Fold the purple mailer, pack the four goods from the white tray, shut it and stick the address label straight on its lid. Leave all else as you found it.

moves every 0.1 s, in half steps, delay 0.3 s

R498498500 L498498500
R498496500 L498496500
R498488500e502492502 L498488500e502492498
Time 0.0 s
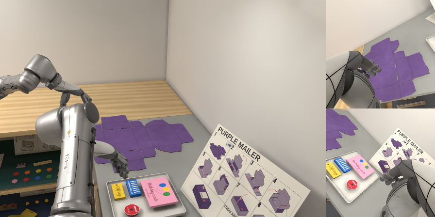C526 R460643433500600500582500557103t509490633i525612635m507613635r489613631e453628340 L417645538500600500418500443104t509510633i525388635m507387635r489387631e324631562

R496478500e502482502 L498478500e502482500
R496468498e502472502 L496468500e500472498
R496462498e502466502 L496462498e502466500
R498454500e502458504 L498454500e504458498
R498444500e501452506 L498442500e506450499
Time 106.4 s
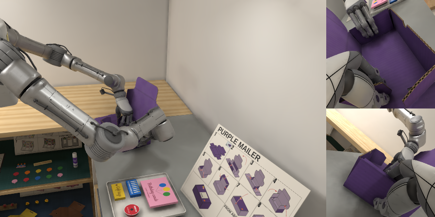C526 R477699570478593530446463575009t518547631i525572634m506574633r489573631e457637470 L452702619485599500435490575000t517461634i525448634m506446633r489444630e365618652

R493498511487502490500t499528485r500497499 Lt502482494
R493498511487502490500t499529484m500499500 Lt502482494
R493500511489500493500t500531484i498484496m500498500r500497500 Lt502482494
R493502511489498493500t500531483 Lt502482494
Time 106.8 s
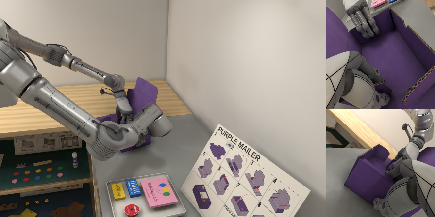C526 R477699570484596522445473579009t518547632i525572634m506573633r489573631e459634470 L452702619485599500435490575000t517462634i524448634m506447633r489444630e365618652

R493502511489500493500t500532483r500497500 Lt502482494
R493506509489500493500t500532482r500498500 Lt502482494
R493508509491500493500t500533482i498486495r499500500 Lt502482494
R493512509491500493500t499533482r500501500 Lt502482494
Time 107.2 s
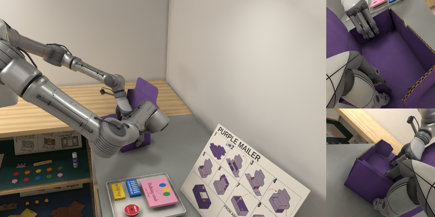C526 R477699570490598515444482581009t518546632i525571634m506572633r489571631e461632470 L452702619485599501435490575000t517462634i524448634m506447633r489444630e365618652

R493518509493500495500t499533482 Lt502482494
R493522509492498497500t504532483i498483495m500498499r500498500 Lt502482494
R493524509494498497500t504532483r500497499 Lt502482494
R493526507494500497500t504531483 Lt502482494
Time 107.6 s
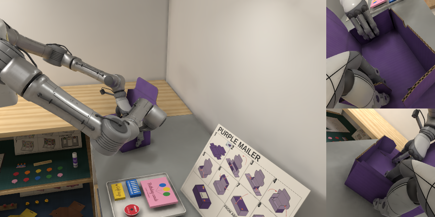C526 R477699571495600507444492582008t518546632i525570634m506572633r488571631e462630472 L452702619485599501435490575000t517462634i524448634m506447633r489444630e365618652

R493524507496500498500t504531483r500501500 Lt502482494
Rt504531484r500499500 Lt502482494
Rt504531484 Lt502482494
Rt503530484 Lt502482494
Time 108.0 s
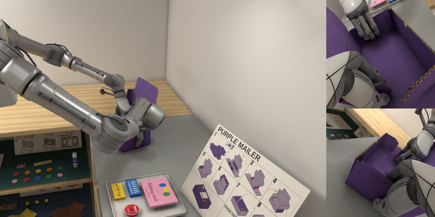C526 R477700571497600504443496582007t518547632i525570634m506571632r489570630e462630473 L452702619485599501435490575000t517462634i524448634m506447633r489444630e366618652

R491526507t503530484r500499500 Lt502482494
R491530507496500498500t503530484r500501500 Lt502482494
R491532507494500497500t503529484 Lt502482494
R489532505494500497500t503529484 Lt502482494
R491524505t503528485r500498500 Lt502482494
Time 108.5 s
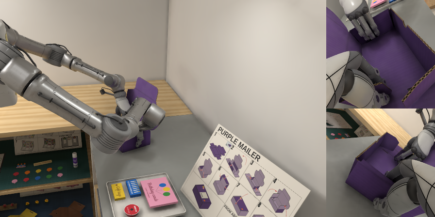C526 R477700570498600503443496582005t518548631i525569634m506570632r489570631e462630473 L452702619485599501435490575000t517462634i524448634m506447633r489444630e366618652

Rt503528485 Lt502482494
R491522505496500500500t503528484 Lt502482494
Rt503528484r500503501 Lt502482494
R491522505498500500500t503529484 Lt502482494
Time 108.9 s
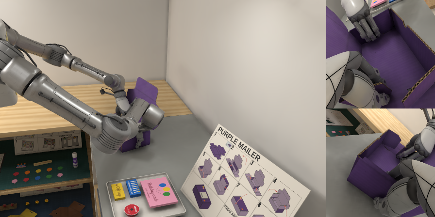C526 R477702570500600501444499583004t519549631i524568634m506570632r489571631e462630474 L452702620485599501435490575000t517462634i524448634m506447633r489444630e365618652

Rt503525487i498488496 Lt502482494
Rt501511496i499495499r500499500 Lt502482494
R491520505t500499500i501500500r500498499 Lt502482494
R491512505i500501500m500501500 Lt502482494
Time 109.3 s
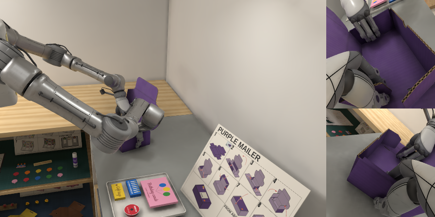C526 R477702570500600501444499583004t519549631i525568634m506570632r489571631e462630474 L452702620485599501435490575000t517462634i524448634m506447633r489444630e365618652

R491500505t500501499m500502500r500500499 Lt502482494
R494488503t501503499i500504501r500502500 Lt502482494
R496480503t501502498i501504501m500503500r500503500 Lt502482494
R496482503t501504498i500502500m500501500r500501500 Lt502482494
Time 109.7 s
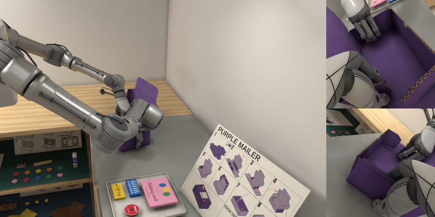C526 R476702571499600501444499583008t518544633i524566633m506570632r489570631e462631474 L452702620485599501435490575000t517462634i524448634m506447633r489444630e365618652

Ri500500501 Lt502482494
Rt501506498i500498500m500498500 Lt502482494
Rt501507497i500497500m500497500 Lt502482494
Rt499496501i500503501m500505503r500501501 Lt502482494
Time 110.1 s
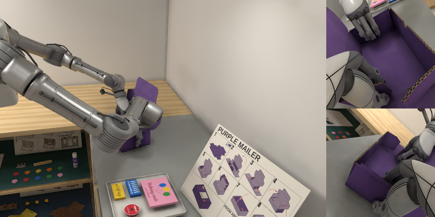C526 R476699571500600500444500583014t517541633i525571634m506573632r489573631e463630473 L452702620485599501435490575000t517462634i524448634m506447633r489444630e365618652

R498498502504500502500t499494502i500500501m500502503r500497501 Lt502482494
R500498502507500505500t499494502i500499501m500500502 Lt502482494
R502502498511500507500t499496501m500496501r500495500 Lt502482494
R502504496513500510500i500496500m500496500r500494500 Lt502482494
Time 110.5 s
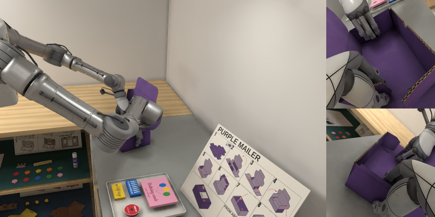C526 R476699571500600500444500583012t517542632i524569634m506571632r489572631e463629473 L452702620485599501435490575000t517462634i524448634m506447633r489444630e365618652

R502504496515500510500i500496500m500495500r500495500 Lt502482494
R502502496515500510500i500496500m500495500r500495500 Lt502482494
R502502496511500507500i500496500m500495500r500494500 Lt502482494
R502502498509500507500i500495500m500495500r500494500 Lt502482494
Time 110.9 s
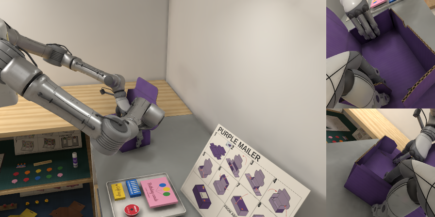C526 R475699571496600506444493582019t516535634i524569635m506572635r489568631e462631471 L452702620485599501435490575000t517462634i524448634m506447633r489444630e365618652

Ri500495500m500495500r500499499 Lt502482494
Ri500499500m500495500r500501499 Lt502482494
Ri500501500m500495500 Lt502482494
Rt500501500i500499500m500499500r500499500 Lt502482494
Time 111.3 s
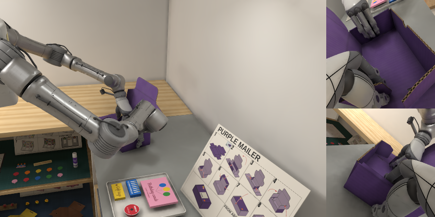C526 R476699571489598516445480581013t516534634i525563636m506565635r489562632e460633469 L452702620485599501435490575000t517462634i524448634m506447633r489444630e365618652

Rt501509498i499493498m500498498 Lt502482494
Rt502521493i498486495m500494497r500497499 Lt502482494
Rt504532486i497480491m500490495r500495498 Lt502482494
Rt504533483i496478489m500489494r500494498 Lt502482494
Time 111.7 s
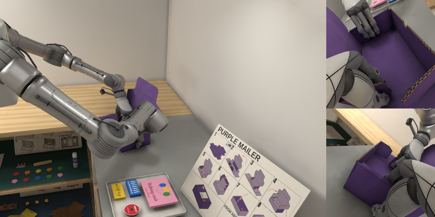C526 R475699571488598517445479581011t516535634i525563636m506562636r489562632e460633470 L452702620485599501435490575000t517462634i524448634m506447633r489444630e365618652

Rt504533483i496477489m499488494 Lt502482494
Rt504533484 Lt502482494
Rt504533484 Lt502482494
Rt504532484r500494498 Lt502482494
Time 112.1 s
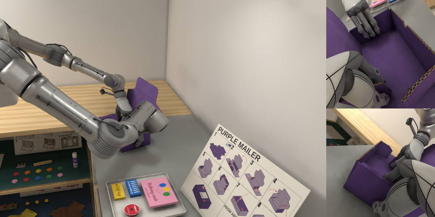C526 R476699571488598517445480581003t517541633i528560635m507560635r489561631e460633470 L452702620485599501435490575000t517462634i524448634m506447633r489444630e365618652

Rt504532483 Lt502482494
Rt504532483 Lt502482494
Rt503532483 Lt502482494
R500500500496502498500t503532484 Lt502482494
R500502502493502495500t503532484 Lt502482494
R500504502489502493500t503532484 Lt502482494
R500506502489500493500t503532484 Lt502482494
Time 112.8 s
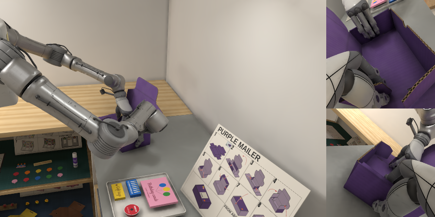C526 R475699571488598517445480581003t517541633i524560635m506560635r488561631e460633470 L452702620485599501435490575000t517462634i524448634m506447633r489444630e365618652

R500508502489500493500t503532484 Lt502482494
R502512502t503532484m500489495 Lt502482494
R502514500494502497500t503533484e505496511 Lt502482494
R502516500494502497500t503533484 Lt502482494
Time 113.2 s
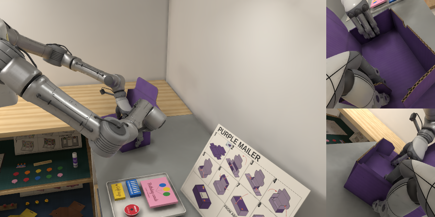C526 R475699571493599511444487582003t517541633i524560635m506560635r488560631e461632471 L452702620485599501435490575000t517462634i524448634m506447633r489444630e365618652

R502520500492500497500t503533484 Lt502482494
R500522500492500497500t504533483i497478490 Lt502482494
R500526500492500497500t504534483 Lt502482494
R502528500494502497500t504534483 Lt502482494
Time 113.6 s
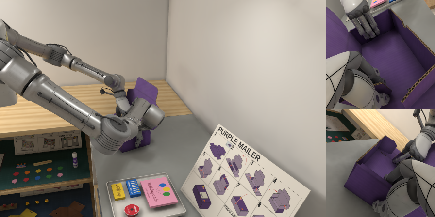C526 R475699572496600506444492583003t517541633i524560635m506560635r488560631e462630472 L452702620485599501435490575000t517462634i524448634m506447633r489444630e366618652

R502526498496502498500t504534483 Lt502482494
R502526498t504534483 Lt502482494
Rt504534483 Lt502482494
Rt504534483 Lt502482494
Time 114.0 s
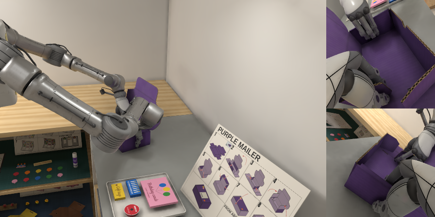C526 R475700572498600503444497583003t517540633i522559635m506559634r488559631e463630473 L452702620485599501435490575000t517462634i524448634m506447633r489444630e366618652

Rt504534483 Lt501485495i499504498
R502516500t504534483 L494522499t501494498i499502499
R500502500500500500500t504534483 L494520499t500501500i500499500
R500500502t504534483 L494516499500500502500m500499500
R500500502t504534483 L492512499502500496500m500498500r500498500
Rt504534483 L490508499503502492500t500501500i500498501m500497501r500497500
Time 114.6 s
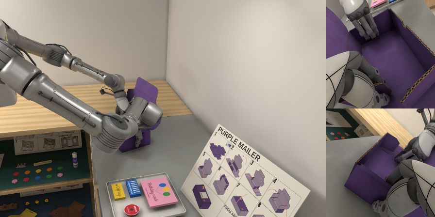C526 R475700572499600502444498583003t517540633i522559635m506560634r488559631e463630473 L452702619485599500435490575000t516463634i524448633m506447632r489444630e366619652

Rt504534483 L490502499503504490500t500502500i501496501m500496501r500496500
Rt504534483 L490498499503504488500t499506500i501489501m500491501r500493501
Rt504534483 L490494497504502486500t498511500i502479502m500487502r500489501
Rt504534483 L492488497504502486500t498514500i502475501m500486502r500489501
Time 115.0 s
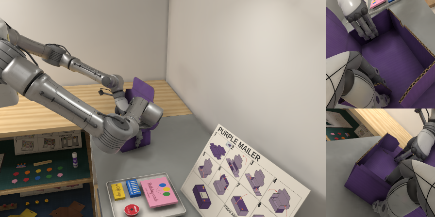C526 R475699572499600502443498582003t517540633i522560635m506560635r488560631e463630472 L452702619490599502435492576001t516464634i524448633m506445633r489442630e363619653

Rt504534483 L492486497504504486500t499508500i500482501m500490502r500491501
Rt504534483 L495486495504504486500t500502500i499496500m500494501
Rt504534483 L494486497504502486500t500498500i499503500
Rt504534483 L492476499501502488500i500505500
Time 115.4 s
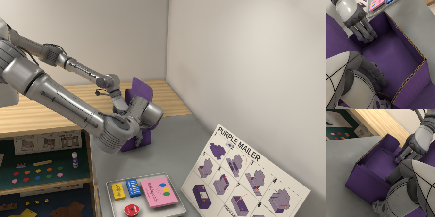C526 R475699572499600502444498582003t517540633i521560635m506560635r488559631e463629472 L451700620499600505436495577032t514476634i526425635m506430635r489430631e358619656

Rt504534483 L488466499499500492500
Rt504534483 L484446502492498497500e479472522
Rt504534483 L477430503488494503500e481462526
Rt504534483 L475420505485492506500t500499500e479454528
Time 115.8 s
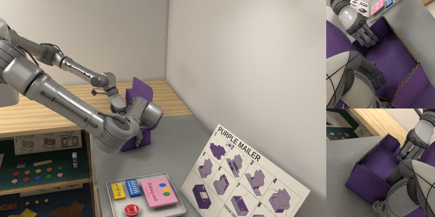C526 R475699572499600502444498583003t517540633i521560635m506559634r488559631e463629472 L450697619507599507437499578034t514476634i525425635m506427636r489426631e352619658

Rt504534483 L473422507483492508500t500498500
Rt504534483 L470448531479492508500
Rt504534483 L465484560477492507500t500498500
Rt504534483 L458508580475490507500
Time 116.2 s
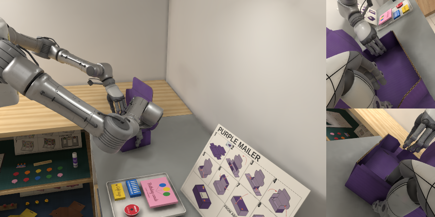C526 R475699572499600502444498583003t517540633i521560635m506559634r488559631e463629472 L446682620506600499434505575032t514475634i525426635m506426636r489426631e347612663

Rt504534483 L456514583473490507500
Rt504534483 L456514583473490507500
Rt504534483 L458512580475490505500
Rt504534483 L464510566479492506500
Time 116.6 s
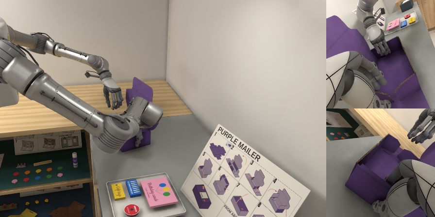C526 R475699572499600502444498583003t517540633i521560635m506559634r488559631e463629472 L438679632502598483429514569030t515473634i525426635m506426636r489426631e339607667

Rt504534483 L472508551483494504500
Rt504534483 L483504528492496503500
Rt504534483 L493502509
Rt504534483 L498498500
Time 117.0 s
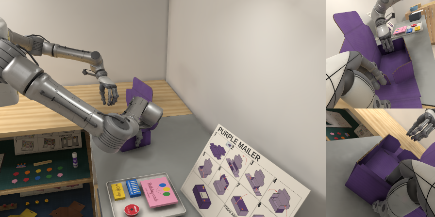C526 R475699572499600502444498583003t517540633i521560635m506559634r488559631e463629472 L430681647501594466424523561030t515472634i525426635m506426636r489426631e332610667

Rt504534483
Rt504534483 L500498498500500500500
Rt504534483
R500500498504500502500t504534483 L498500498498500496500t500503500i500497500m500497500r500496500
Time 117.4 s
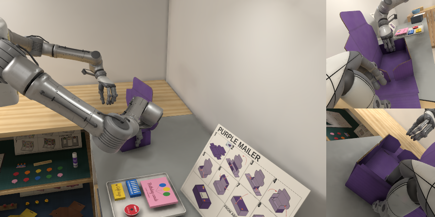C526 R475699572499600502444498583003t517540633i521560635m506559634r488559631e463629472 L429682649501593464423523560030t515472634i525426635m506426636r489426631e331611666

R503498494509500505500t504534483 L496506502497500488500t499506500i500493500m500493500r500493500e496508498
R503496492515500510500t504534483 L494510503496498479500t499509500i500490500m500490500r500490500
R505496493519500512500t504533483 L493512505495498475500m500493500
R505494493521500513500t504533483i499477489 L491514505493498471500
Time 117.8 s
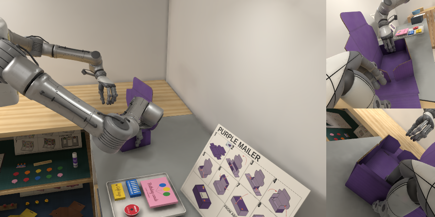C526 R475699572498600504444495582003t517540633i521560635m506559635r488559631e463629472 L429682649502593463424526559033t515474634i525425635m506425636r489424631e331612666

R503494490521500513500t504533484 L491516505492498469500
R503494490521500513500t504532484i498476488 L493516505492498469500
R503496492521500513500t504532484m499488494r500494497 L493518505493500471500
R503496494517500510500t504532484r500492497 L494518503493500471500
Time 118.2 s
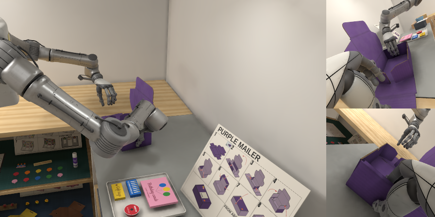C526 R476699571489598517445480581003t517541633i524561636m506560635r488559631e461632469 L428685651520589460429542557049t513481634i525416635m506416636r489416631e326617664

Rt504532484 L494518503493498471500
Rt504532484r501493497 L496524503493498473500
Rt504532484 L498538500496500481500
Rt504532484m500488493 L503544490497500492500
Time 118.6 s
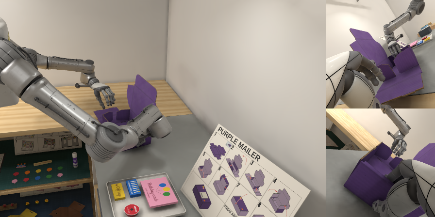C526 R477698571482594529447466577003t517541633i525560636m505560635r488560632e458635467 L428688652539580455440559554049t513482634i525416635m506416636r489416631e324627659

Rt504532484 L511530477
Rt504532484 L516512468
Rt504532484i495476488 L518500464502500500500e508502497
R498498498498500498500t504532484 L516496468
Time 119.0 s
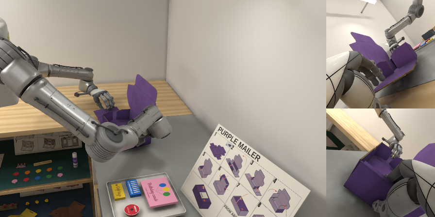C526 R477698571482594529447466577003t517541633i525560636m505560635r489560632e458635467 L429695652548574453447567551049t513482634i525416635m506416636r489416631e327635653

R496498502493500495500t504532484 L508496483
R495500505487500490500t505532484 L501500494
R495500505483500490500t505532484 L498502498
R495500505481500488500t505532484 L498504498
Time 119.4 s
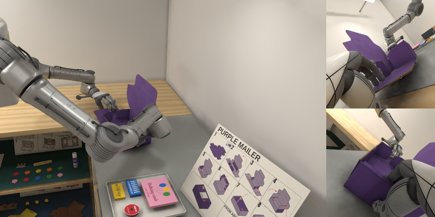C526 R477698571482594528446467578003t517541633i525560636m506560635r489560632e458635467 L432696646548574453447567552049t513482634i525416635m506416636r489416631e328636651

R493498505481500488500t505532484
R493502505481500488500t505532484i495476488
R495506505483500490500t505533484 Lt500501500
R496506503487500492500t505533484r500495498
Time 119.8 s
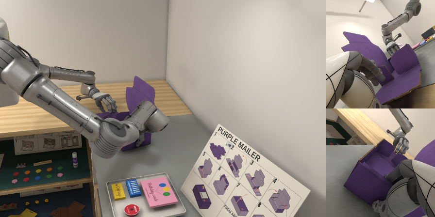C526 R476699572490598515444482581003t517541633i526560636m506560635r489560631e460632469 L432697645548574453447567552049t513481634i525416635m506416636r489416631e328637651

Rt506533484 Lt500502500
Rt506534483m500490495
R498504498t506534483e503496508
hold
